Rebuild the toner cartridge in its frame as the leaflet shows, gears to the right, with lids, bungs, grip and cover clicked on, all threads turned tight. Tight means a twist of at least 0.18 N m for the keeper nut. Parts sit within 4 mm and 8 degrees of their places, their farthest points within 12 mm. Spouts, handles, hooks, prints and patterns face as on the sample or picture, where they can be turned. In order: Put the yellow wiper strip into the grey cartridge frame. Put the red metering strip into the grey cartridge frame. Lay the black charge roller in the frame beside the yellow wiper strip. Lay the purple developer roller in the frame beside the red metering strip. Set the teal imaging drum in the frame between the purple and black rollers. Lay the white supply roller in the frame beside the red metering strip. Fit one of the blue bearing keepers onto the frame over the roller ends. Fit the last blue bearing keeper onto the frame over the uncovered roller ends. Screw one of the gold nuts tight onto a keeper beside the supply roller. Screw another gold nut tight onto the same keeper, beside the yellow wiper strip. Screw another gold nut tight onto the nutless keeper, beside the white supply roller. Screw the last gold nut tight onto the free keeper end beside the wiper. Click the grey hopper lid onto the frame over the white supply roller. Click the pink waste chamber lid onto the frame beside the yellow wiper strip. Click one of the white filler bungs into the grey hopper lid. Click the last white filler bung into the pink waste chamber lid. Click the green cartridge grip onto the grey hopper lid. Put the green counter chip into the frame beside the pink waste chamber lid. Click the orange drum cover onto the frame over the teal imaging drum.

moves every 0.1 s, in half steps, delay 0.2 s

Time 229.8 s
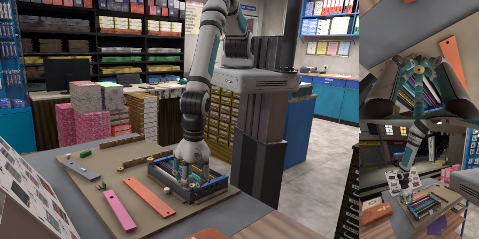C517 R511604429500600500435500576019t500482645i517494646m510514646r490513646l483494646e534459484

R502500501498606499500
R502500501497580500500
R502500501499536502500
R502500501500508500500
hold
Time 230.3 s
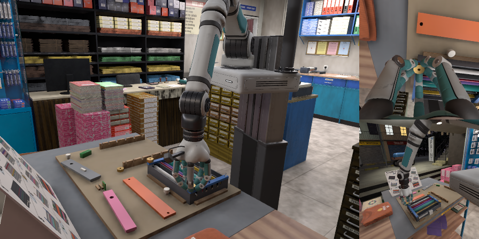C517 R511604428500600499520501598019t500482645i517494646m510514646r490513646l483494646e534459484

Ri487501494m492491494r507492495l513503493
R502500501500496500500t500504498i494500497m496496497r503496497l507501497
R500498500500492500500t500499500i500500501m500499500r501500500l501500500
R499498502499484502500i501500500m501500500r500501500l499500500
R499496502499472502500t500499500m501500500r500501500
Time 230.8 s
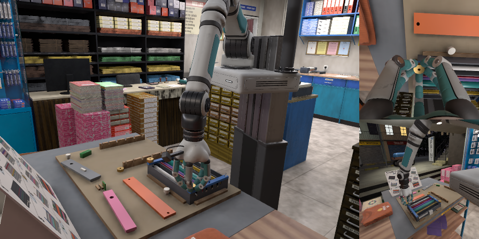C517 R511604428501600500523500597019t500482645i518494646m511515646r490514646l483494646e534459484

R502496501500446500500i501499499m500501499r500501499l499500499
R502498501500416500500t500499500m501501500r500501500l499499500
R500498503499400502500i501499500r500501500l499499500
R500496503499394502500m501500500r500501500
R500496503500394500500
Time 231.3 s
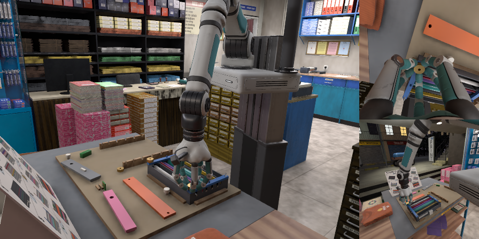C517 R511604428500600500483500599024t500480646i520494646m512516646r488516646l481494646e534459484

R502498501500394500500t500501500r500500499
R500498503500394500500t500499500m501502500r499501500l499500500
R500498503500394500500t500499500
R500498503500394500500t500499500l499500500
R503498503499394502500t500501500
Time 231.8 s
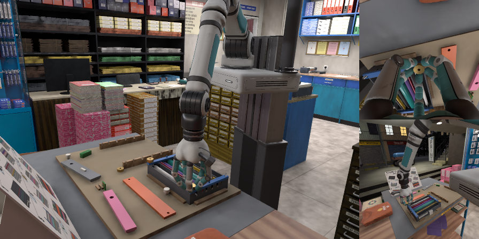C517 R511604428500600500409500541025t500479646i520493646m513517646r488517646l480493647e534458484

R503498503499394502500t500500501i501500500r499501500l499500500
R503498503500394500500t500499501
R500498503500394500500i501500501l499500500
R500498503500394500500t500499500i501500501
R500498503500394500500t500499500r500501501
